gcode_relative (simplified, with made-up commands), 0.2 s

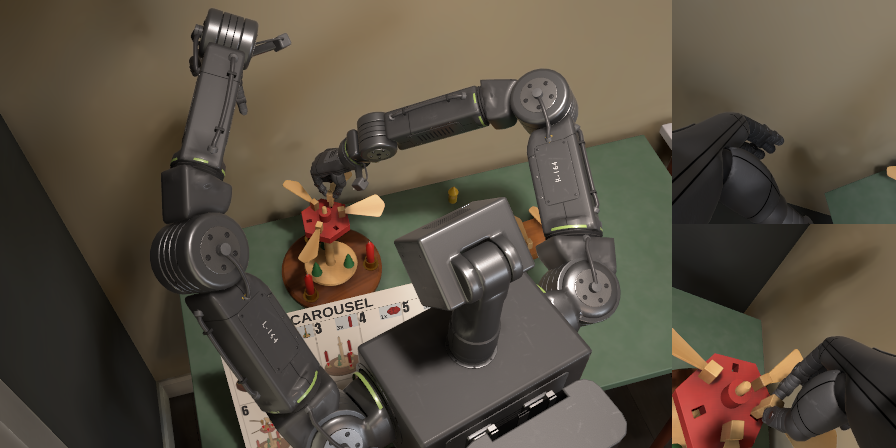R 569 -45 245, 0 0 -100, 75 67 0, 2, tips 14 28 105, 14 47 106, 6 38 52, -8 37 47, -18 35 43. L 581 101 587, 0 0 -100, -100 0 0, 81, tips 13 10 103, 18 -89 104, 3 -90 105, -11 -90 102, -24 -88 86. Base. Camera -310 340 1439, 54 -24 -80, -48 -87 -6

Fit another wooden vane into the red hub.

T1 G91 G1 X1.7 Y-1.3 Z-1.7 A-0.5 B-1.4 C0.0 S0.5
